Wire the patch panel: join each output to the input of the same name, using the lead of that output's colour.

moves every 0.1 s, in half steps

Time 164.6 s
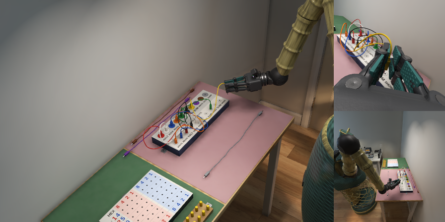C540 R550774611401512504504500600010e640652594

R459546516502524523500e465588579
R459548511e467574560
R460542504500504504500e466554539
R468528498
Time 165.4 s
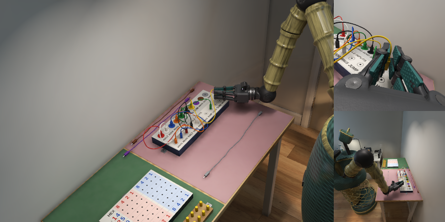C540 R539786614401501515515500599010e630670609

hold
hold
hold
R497512499499500494500
R496524500497500490500
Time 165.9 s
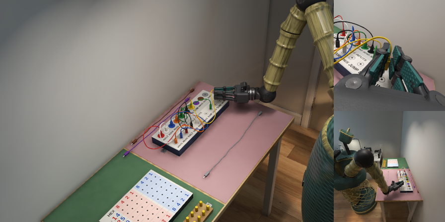C540 R539786614401503515515500599010e630669608

R496524500498500492500
R498520501
R500516500
R500514500
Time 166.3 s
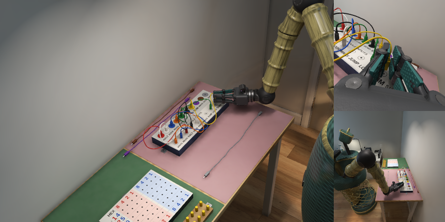C540 R538791614401506515515500599010e627672609

hold
hold
hold
R499506498
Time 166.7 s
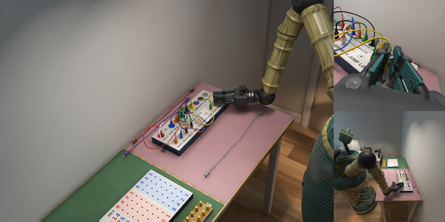C540 R538792614401506515515500599010e627673610

R499512498
R499518498
R499518498
R500518500
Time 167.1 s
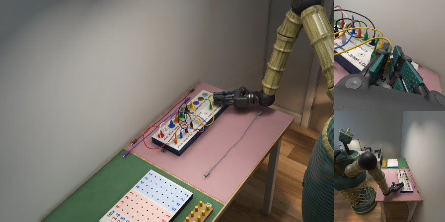C540 R538794614401505515515499599010e626675612

Re489506501
hold
R499510498
R499508498
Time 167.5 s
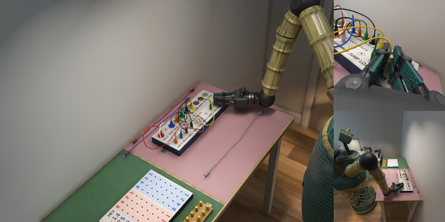C540 R538794614401505515515499599010e625676612

R499504498
R499500498498500496512
R499498498
hold
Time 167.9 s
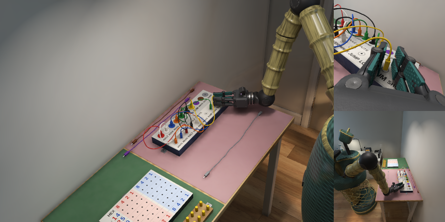C540 R538794614401506515515500599022e626675611

hold
R502498499
R508496498
R518488496
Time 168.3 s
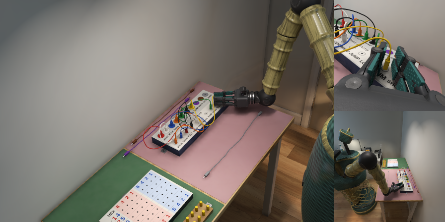C540 R539794614401507515515500599022e626674611

R530470494499496498500
R539450492499492494500e532434456
R538426491499484485500e530400421
R531410491498478477514e531378389
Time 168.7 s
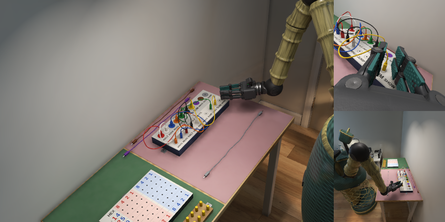C540 R547782613401514506506500600022e633661602

R515396490499468470500e520372363
R499390489501462462500e498380345
R472398484504460458500e463402345
R448412474508458456500e428432355
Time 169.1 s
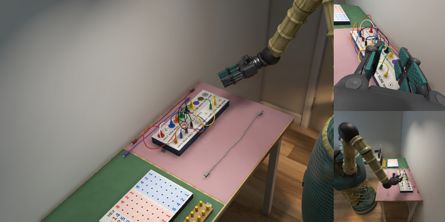C540 R545760609411541481479500598036e633636571

R420430463510456457500e395460366
R397442452513454458500e372482373
R387456441518454458500e362504380
R384470434522452458500e365520387
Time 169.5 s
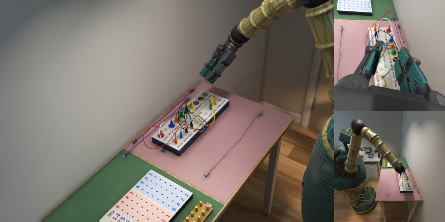C540 R527750601435566463451501587036e608631543

R386488431526452461500e370534396
R387504428527452465500e374546401
R390514424529448468500e388552410
R395518422530442474500e421546443
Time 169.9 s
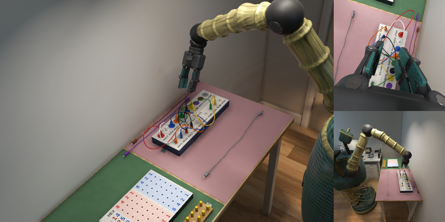C540 R501750583476590463420503560036e581641521

R406518425527434482500e448534476
R415514430522428490500e467526505
R422512436516420497500e466528512
R426512438513412498500e461534508
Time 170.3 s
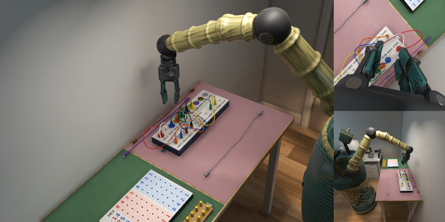C540 R483753568501596471400504507036e571648519

R428512444512410501500e468532526
R431512449510408502500e469532528
R433514459509408505500e463536511
R430522461510408506500
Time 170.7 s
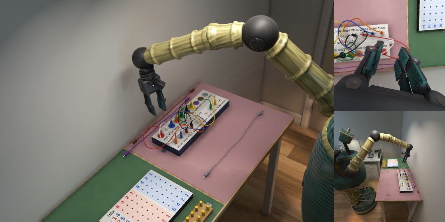C540 R470755559515597483414504449036e563656522

R426530462509408509500
R427534469507406510500
R427536478505406511500
R422540480503406512500
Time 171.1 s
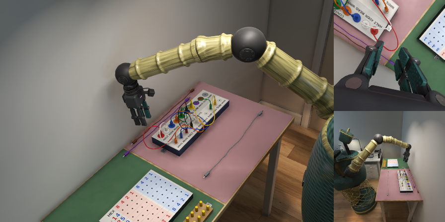C540 R454762552515599499467504406036e554665522

R423552488502406513500
R431568500502406513500
R446588513500406513500
R458602518495408513500
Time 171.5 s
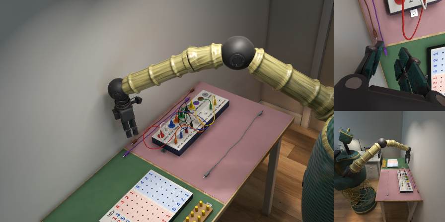C540 R438779551504600507544505410036e547677529

R468608520494420512500
R476604518495438509500
R486588511498460505500
R494568505500478504500
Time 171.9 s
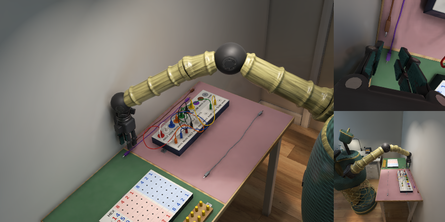C540 R433800554497600504576505435036e543689541

R499546503499492503500
R503530501
R502514499
hold
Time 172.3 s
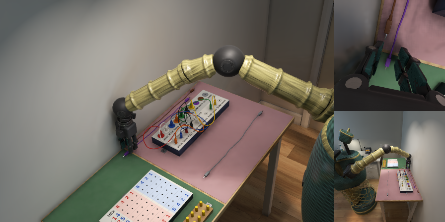C540 R433805555496600503577505436036e541693542

R500500500
hold
hold
hold
R497502490500500500484
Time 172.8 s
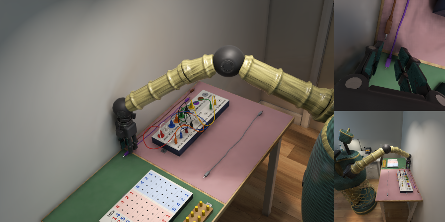C540 R433805555496600503577505436036e541693542

R497508484
R497518486
R500522496
R505518506
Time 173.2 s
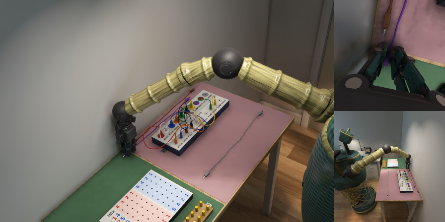C540 R432809552496600503577505436020e540694541

R510510511
R509506509
hold
R500506504500500500480
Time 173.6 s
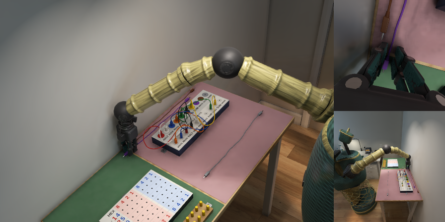C540 R433809553496600503577505436020e540694542

hold
hold
hold
hold
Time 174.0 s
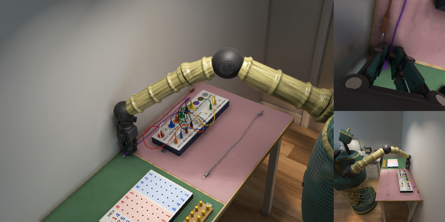C540 R433809554497600503577505436014e540694542

hold
hold
hold
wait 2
R500490500
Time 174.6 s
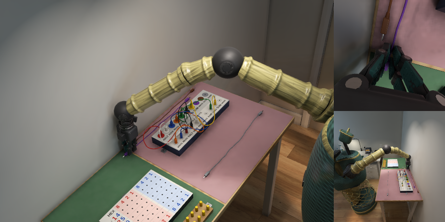C540 R433809554496600503577505436010e541694542

R500474500503498501500
R504446503504494498500
R512424506506488495500
R523406515511478490500
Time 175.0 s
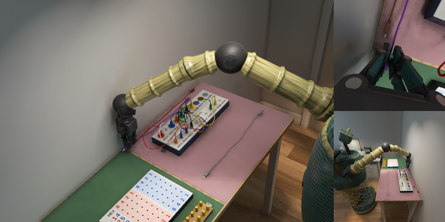C540 R435797555498600507581506442010e543688541

R537398522517468485500
R550394529525460483500
R560396531530454483500
R566398530533452486500
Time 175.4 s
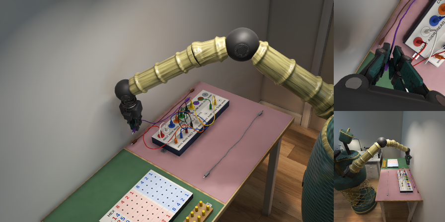C540 R444778561503597523594505466010e552673536

R568398529536454487500
R571398528539462490500
R576400523540468492500
R583410520542476495500
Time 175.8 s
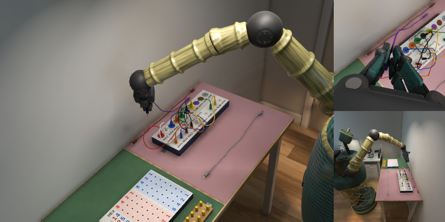C540 R461754568498586552600503498010e566652523

R593424522545482496500e574428409
R603446524546484498500e575438435
R608466525544486499500e576446459
R612486526545486501500e567456468
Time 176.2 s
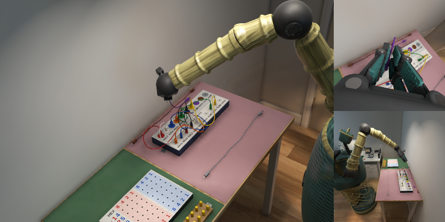C540 R483743573490564576599502511010e583638509

R612504524544486503500e553466472
R604530518545486505500e526484481
R594554515545486505500e495504503
R583580511543486506500e459526544
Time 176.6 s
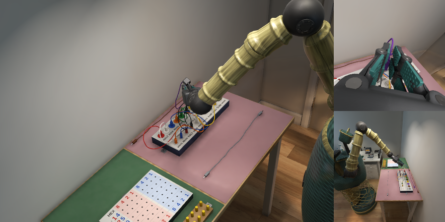C540 R502749577479540589598501522010e590634506

R573598509542486509500e428548575
R567604510540486509500e397574545
R559602511537486511500e379592507
R542588518529490508500e392594534
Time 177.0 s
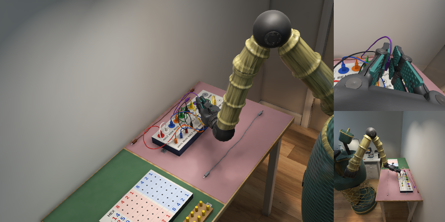C540 R518772579465508593594500535010e570648515

R524574526521494506500e417586558
R508560540e444568549
R496544538504498500500e462548532
R490526525
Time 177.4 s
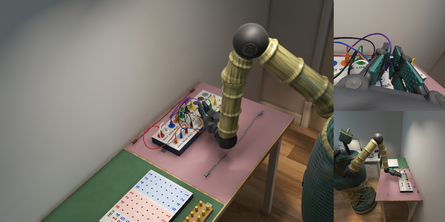C540 R518783586463501593593500537010e557663525

R493518517
R498508510
hold
hold
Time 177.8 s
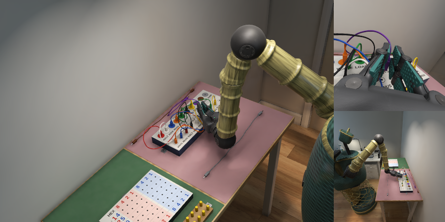C540 R518785588463501593593500537010e555665526

R500500500
hold
hold
hold
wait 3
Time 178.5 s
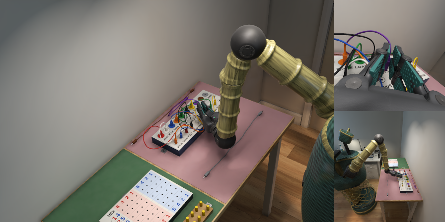C540 R518785588463501593593500537010e555665526

R500512500
R501524502
R501526502
R501520502
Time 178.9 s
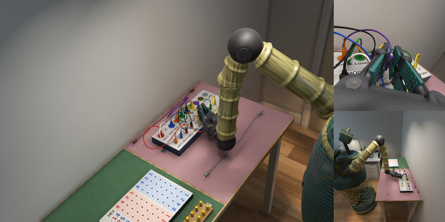C540 R518789589463501593593500537010e552669527

R502514499
R501512497
R499508498
hold
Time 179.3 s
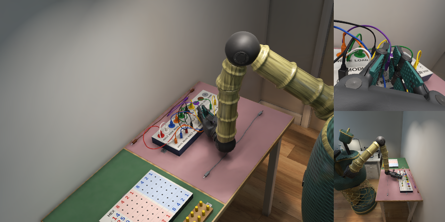C540 R518791589463501593593500537010e550671527

R501502497498500501500
hold
hold
R501506497e500502509
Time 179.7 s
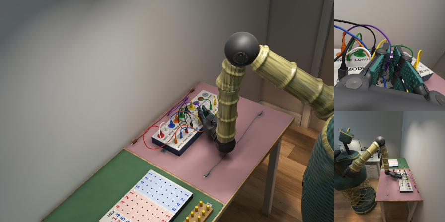C540 R518791589464501593593500536010e550672527

R501510497
R501516497
R501518497
R499518498
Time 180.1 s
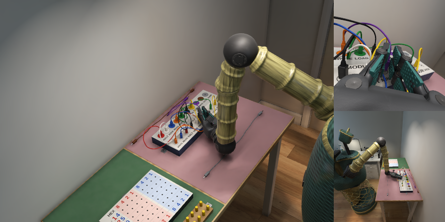C540 R518793589463499593593500537010e549674528

R499514498
hold
hold
R499510498
R499512498
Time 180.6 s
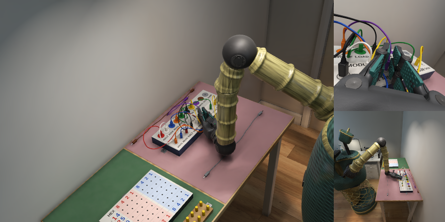C540 R518794589464499593593500536010e548675528

hold
R500512500
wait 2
R500506500
R499500498495500498512
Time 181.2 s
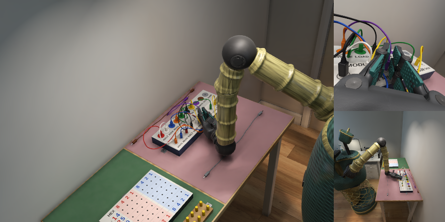C540 R518794589464499593593500536010e548675527

R499498498
hold
hold
hold
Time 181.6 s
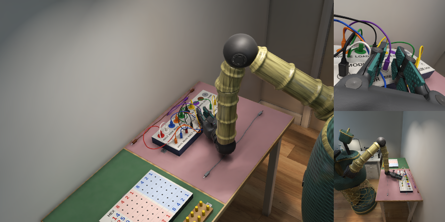C540 R518794588464501593593500536022e549674528

R502496490
R507490479499502498500e508488494
R513478458496506497500e520470486
R519466442492510497500e533450477
